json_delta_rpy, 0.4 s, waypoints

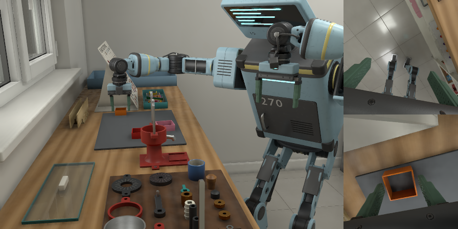R 347 -711 885, 0 0 -100, -69 72 0, 65. L 421 99 1051, 0 0 -100, 0 -100 0, 110. Base. Camera 1476 542 1328, -74 -61 -28, -63 77 -2

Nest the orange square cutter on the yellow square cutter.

{"right": {"position": {"x": 0.3, "y": 0.1, "z": -0.5}, "rotation": {"roll": 0.0, "pitch": -0.1, "yaw": 0.0}, "grip": 0.45}, "base": {"forward": 0.1, "left": -0.1, "turn_left": 0.0}}
